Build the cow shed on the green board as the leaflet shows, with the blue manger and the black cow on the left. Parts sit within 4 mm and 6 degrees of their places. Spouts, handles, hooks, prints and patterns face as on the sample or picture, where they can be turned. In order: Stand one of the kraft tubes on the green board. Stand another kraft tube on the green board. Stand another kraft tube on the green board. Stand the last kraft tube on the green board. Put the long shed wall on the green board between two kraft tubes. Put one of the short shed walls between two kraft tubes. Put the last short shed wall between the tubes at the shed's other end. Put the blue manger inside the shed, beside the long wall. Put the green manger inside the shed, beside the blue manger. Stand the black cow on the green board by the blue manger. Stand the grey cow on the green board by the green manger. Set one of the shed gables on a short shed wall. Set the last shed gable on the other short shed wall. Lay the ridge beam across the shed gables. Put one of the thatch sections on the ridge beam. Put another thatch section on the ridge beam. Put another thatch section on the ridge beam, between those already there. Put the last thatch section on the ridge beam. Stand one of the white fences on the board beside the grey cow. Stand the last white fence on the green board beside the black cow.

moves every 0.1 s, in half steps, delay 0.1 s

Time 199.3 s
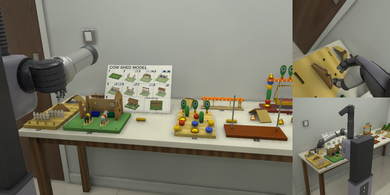C519 R373605574500600501518499598024t512521604i520558605m505558605r492534555e432538514

R496514499
hold
hold
hold
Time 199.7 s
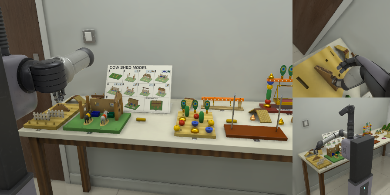C519 R372608574500600501520499598024t512521604i520558605m505558605r492534555e430539514

hold
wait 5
R501512498
R501526498e503520500
R501538498
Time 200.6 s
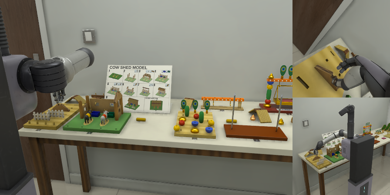C519 R372609574500600500520500598024t512521604i520558605m505558605r492534555e430540514

R501542498
R500538497
R498528499
R498516499
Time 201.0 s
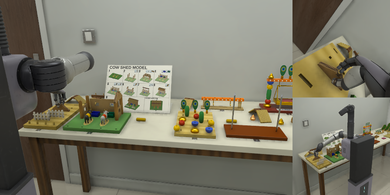C519 R373616574500600500520500598024t512521604i520558605m505558605r492534555e430544515

hold
hold
Rt501505500i500497500m500496500
Ri500496500m500495500
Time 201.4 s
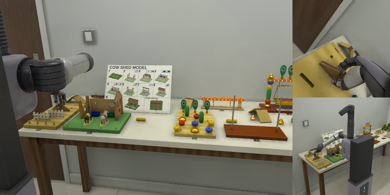C519 R373617574500600500520499598023t512521604i520557605m505557605r492534555e429545515

Rt500505500i500496500m500495500
Rt500504500i500496500m500495500
Rt500504500i500496500m500495500
Rt500504500i500496500m500495500
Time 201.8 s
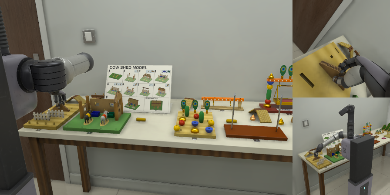C519 R373617574500600500520500598011t513527605i520552605m505550605r492534555e429545515

Rt500505500i500496500m500495500
Rt500499500i500495500m500500499
Rt500502499i500498500m500498499
Rt500507498i499499499m500496498r500500499
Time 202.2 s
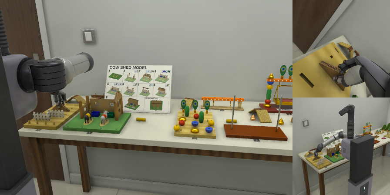C519 R373617574500600501520499598010t513527605i520548606m505549605r492534555e429545515

Rt501510498r500500497
Rt501509498i499499499
Rt501507498i500498499
Rr500500498
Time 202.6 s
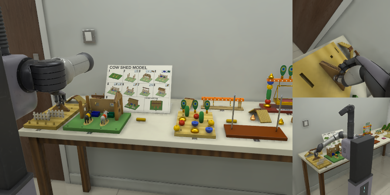C519 R373617574500600500520500598008t513529605i520550605m505549606r492534552e429545515

Rr500500498
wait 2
R498484499r500501499
R498466499
R498442499
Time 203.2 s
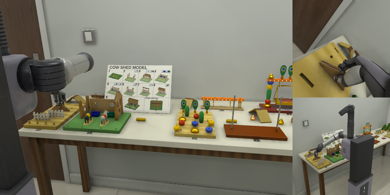C519 R373615574500600500520499598008t513529605i520550605m505549606r492535550e430544515

R500424497e512462497
R504404495500506500500e518454494
R512394491500512500500e519450492
R523404487500524500500
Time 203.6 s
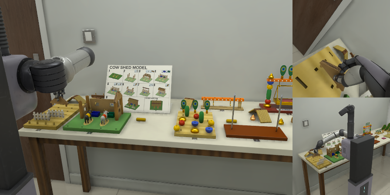C519 R373601573500600501523499597008t513529605i520550605m505549606r492535550e432536514

R532426485500536500500
R538452481500544500500
R540468481500546500500
R542478479500546500500
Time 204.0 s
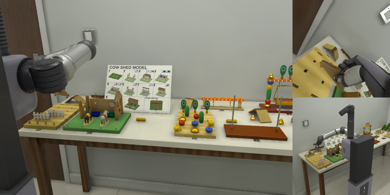C519 R379591571500600501543499590008t513529605i520550605m505549606r492535550e434530512

R542482479500546500500e507494498
R542486479498546499500
R542490479498546499500
R540492481500546500500
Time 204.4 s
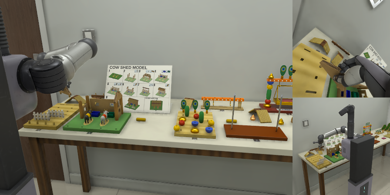C519 R386588567500600500566500575008t513529605i520550605m505549606r492535550e436529512

R540492481500546500500
R540494481500546500500
R542494479500546500500
R542494479500546500500e504484495
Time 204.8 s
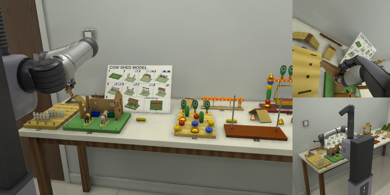C519 R393587564500600501583500555008t513529605i520550605m505549606r492535550e437528511

R542494479498546499500e501474493
R540494481498546499500e499470492
R540492481500546500500e498472493
R540494481500546500500t499506498e499470492
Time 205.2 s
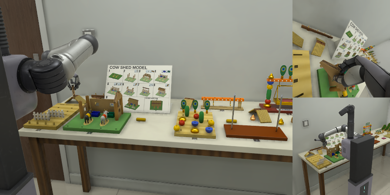C519 R400587561500600500595500531008t513529605i520550605m505549606r492535550e437524510

R540494481500546500500e497470490
R542496479500546500500e497470490
R539496480500546500500e497474490
R539498480500544500500e496474492
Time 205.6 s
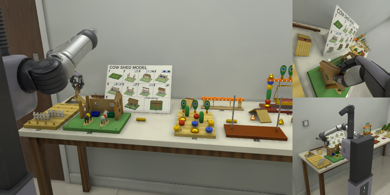C519 R407586558500600501600500505008t512529604i520550605m505549606r492535550e437519508

R536500483498540499500e496478492
R529506485498534499500e497484495
R521508489500524500500e497490498
R511506493500514500500e497492498
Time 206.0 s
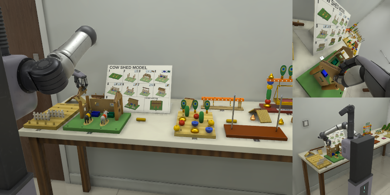C519 R413587556500600500599500484008t512529604i520550605m505549606r492535550e437516507

hold
hold
hold
hold
hold
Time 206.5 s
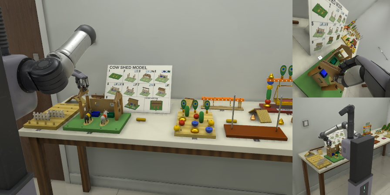C519 R413587555500600500598500482008t512529604i520550605m505549606r492535550e436515507

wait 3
R498504499497498498500
R498508499492496497500
R498510499
R498508499
R500508497
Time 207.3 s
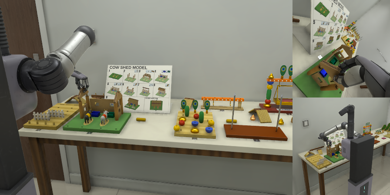C519 R413589555501600497599498484008t512529604i520550605m505549606r492535550e435517508

R500508497
R500508497
R498508499
R498506499
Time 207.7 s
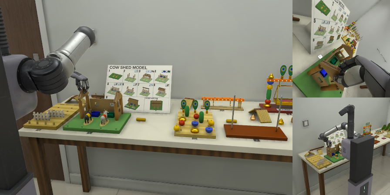C519 R414590555501600497599498484008t512529604i520550605m505549606r492535550e435517508

hold
hold
hold
R498506499t501509497i499496499m500494497
R498514499500502500500t502518493i498492497m499490495
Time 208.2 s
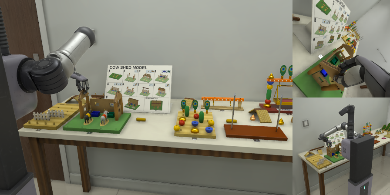C519 R414591555501600497599498484008t513529604i520550605m505549606r492535550e435517509

R498518499t504528487i497487495m499485492r500500499
R498516499t504530485i497486494m499484491r500500498
R498510499m500485492
Rr500501498
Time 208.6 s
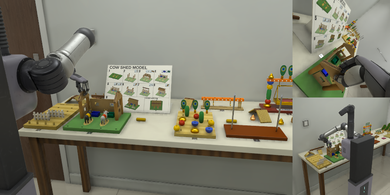C519 R414593555501600497598498483005t512530604i518549605m503548605r492535548e434518509

R498510499500500500500
hold
hold
Rt503522491i500489496m504489495
Rt501508498i500496499m502496499
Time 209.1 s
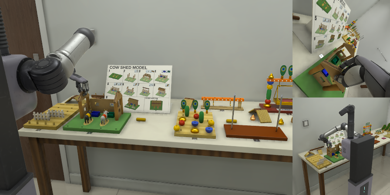C519 R414593555501600497598498483005t512530604i518549605m501548605r492536547e434519509

Rt500499500i500501500m499500500
R498508499t500498500i499502500m497502500
Rt500498500i499504500m498503500
Rt500497499i499504500m498504499
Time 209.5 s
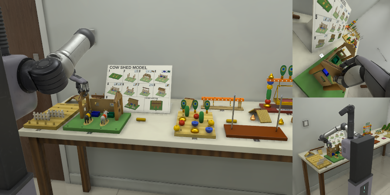C519 R413594555501600497598498483011t512527604i518551605m500550605r492536547e434519509

Rt500493500i500507501m501507500r500499504
Ri501504500m502506500r500498505
Rt501496500i502503500m504504500r500498506
Rt501499500m503502500r500499504
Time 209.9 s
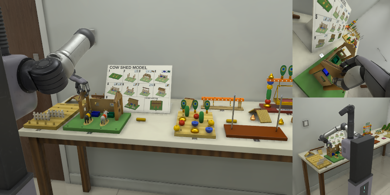C519 R413594555501600497598498483023t512521604i519557605m502557605r492534552e434519509

Rm503501500r500500503
hold
Rm502500500
Rr500500501
hold
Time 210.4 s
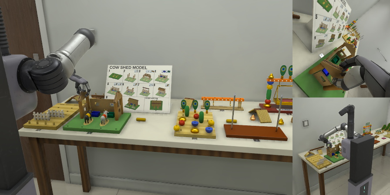C519 R413594555501600497598498483024t512521604i520557605m505558605r492534555e434519509

hold
R498476499
R500452497
R504428495500498500500e502452478
R516420490498492499500
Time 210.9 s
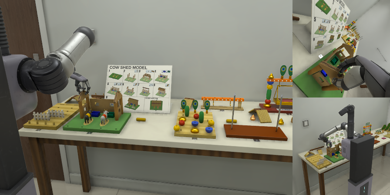C519 R414589555501600497599499483024t513521604i520557605m505558605r492534555e434515508

R543432480492482497500
R573452468485470496500
R594472461484462495500e576466448
R603482456481458495500e584476444
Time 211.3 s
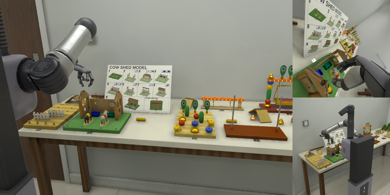C519 R424579551504600491600496497024t513521604i520557605m505558605r492534555e442507501

R606488456481456495500e585482440
R603490456481456495500e582486434
R603492456482456494500e580490430
R601492455482456494500e576494425
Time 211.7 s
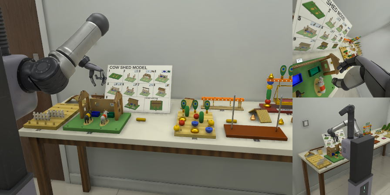C519 R442578543510598483597495523024t513521604i520557605m505558605r492534555e456504490

R603490456482456494500e574500421
R600490456482458494500e572506414
R602492458482458494500
R600492456482458494500
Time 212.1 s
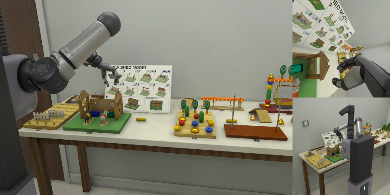C519 R460576536518595476588495547024t513521604i520557605m505558605r492534555e468505476

R597492457481458495500e568536403
R589492460484460495500e563544407
R573494468485468496500e549544424
R554496476490476497500
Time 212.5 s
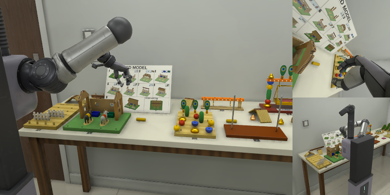C519 R476575529526592472575499566024t513521604i520557605m505558605r492534555e479511461

R531496486494486498500
hold
hold
hold
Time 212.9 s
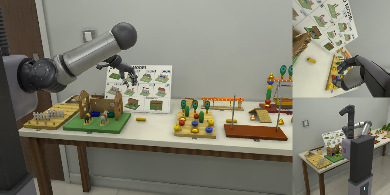C519 R480575527528592471571500571024t513521604i520557605m505558605r492534555e481514456

hold
B500500502
B501499510
B502499520
B503499531
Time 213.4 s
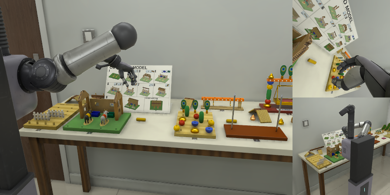C519 R478574530529592472569500573024t513521604i520557605m505558605r492534555e481514459

B504499541
B504499551
R497500500 B505498559
B506498566
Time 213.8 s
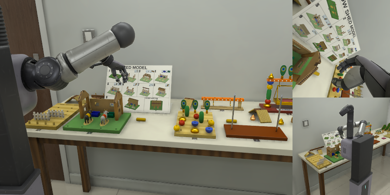C519 R464575546533592477558500582024t513521604i520557605m505558605r492534555e477514476

B507498571
B507498576
B507498579
B507498581
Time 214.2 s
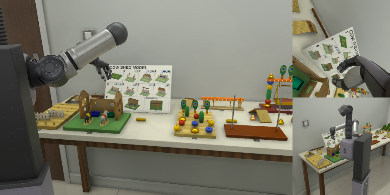C519 R439575565537592485538500592024t513521604i520557605m505558605r492534555e467514500

B507498581
B507497579
B507497576
B507498572
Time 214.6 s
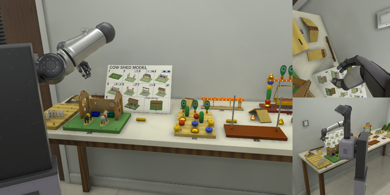C519 R408575579540591494516500599024t513521604i520557605m505558605r492534555e451514523

B506498566
B505498559
B504499551
B504499541
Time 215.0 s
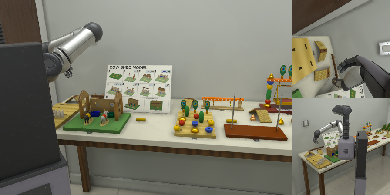C519 R383575585540591501498500600024t513521604i520557605m505558605r492534555e435514537

B503499531
B502499521
B501500511
hold
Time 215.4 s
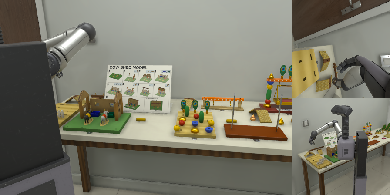C519 R373575586540591504491500600024t513521604i520557605m505558605r492534555e429514542

hold
hold
hold
hold
R516508512500502500500
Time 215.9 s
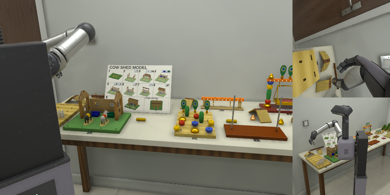C519 R373575586540592504491500600024t513521604i520557605m505558605r492534555e429514541

R535518530500506500500
R561530552500510500500
R578538569500514500500
R589544577501516498500e538550497
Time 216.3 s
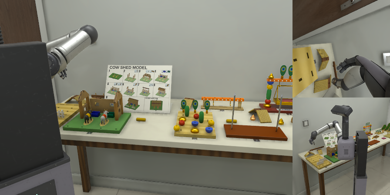C519 R381579593540592502496500600024t513521604i520557605m505558605r492534555e433518541

R594548581501518498500e531550499
R596550582501516498500e523544500
R596550582501516498500e514534501
R597548583501516498500e503526505
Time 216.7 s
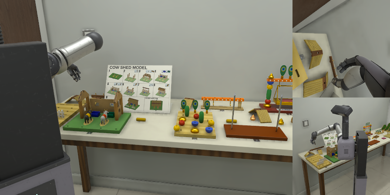C519 R397587607540591498505500600024t513521604i520557605m505558605r492534555e437526541

R597548583501518498500e495522509
R597548583500518500500
R597548583500516500500
R594548584503516500500
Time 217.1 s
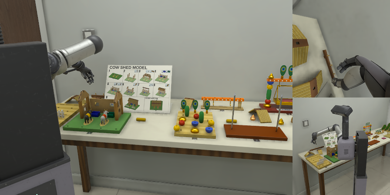C519 R414596621540591493516501599024t513521604i520557605m505558605r492534555e435528543

R593550583503516500500
R582558574503514500500
R566566562503512500500
R540564539
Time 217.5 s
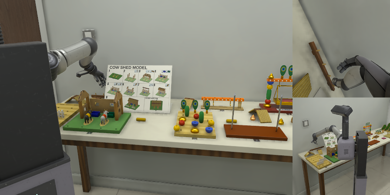C519 R429606634540591490524501597024t513521604i520557605m505558605r492534555e425533550

R518556519
R505536504
hold
R497504498500500500500
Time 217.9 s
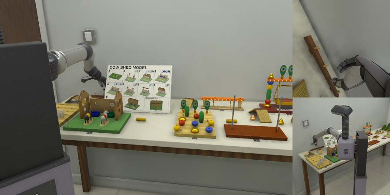C519 R431613636539591490526500597024t513521604i520557605m505558605r492534555e421537552

hold
hold
hold
hold
hold
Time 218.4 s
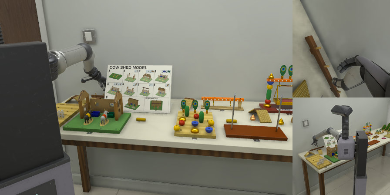C519 R431613636540591490526500597024t513521604i520557605m505558605r492534555e420538552

hold
R500496497
hold
R498496496
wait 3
R501514498
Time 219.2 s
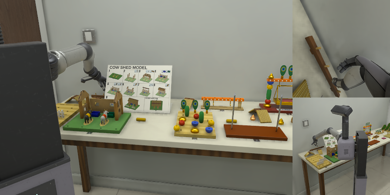C519 R431613636540591490526500597024t513521604i520557605m505558605r492534555e421537552

R501530498
R501544498
R501548498
R501542498
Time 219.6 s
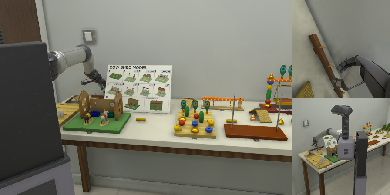C519 R431620636540591489526500597024t513521604i520557605m505558605r492534555e418541553

R500532497
R500518497
hold
hold
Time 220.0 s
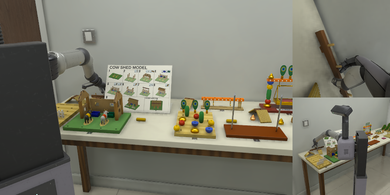C519 R431624636540591489526500597024t513521604i520557605m505558605r492534555e416544554

Rt500504500i500497500m500496500
Ri500496500m500495500
Rt500504500
Rt500504500i500496500m500495500
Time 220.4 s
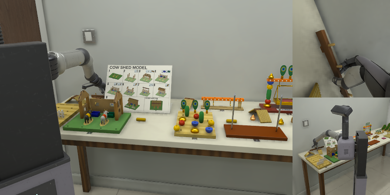C519 R431624636540591490526500597016t513525604i520554605m505553605r492534555e416544554

Ri500496500m500495500
Rt500503500i500496500m500495500
Rt500504500i500496500m500495500
Ri500496500m500495500
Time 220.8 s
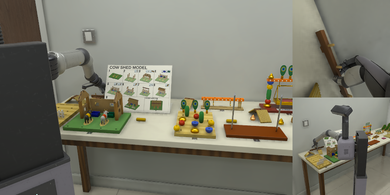C519 R431624636540591490526500597008t513528604i520550605m505548605r492534555e416544554

Rt500499500i500496500m500500499
Rm500501499
Rt500506498i500499499m500497498
Rt501510498i500499499m500495499r500500497
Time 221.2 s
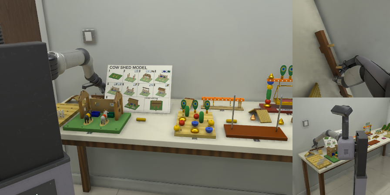C519 R431624636540591490526500597008t513527604i520547605m506548605r492534555e416544554

Rt501509498
Ri499498499m499496499
Rr500500498
Rr500500498
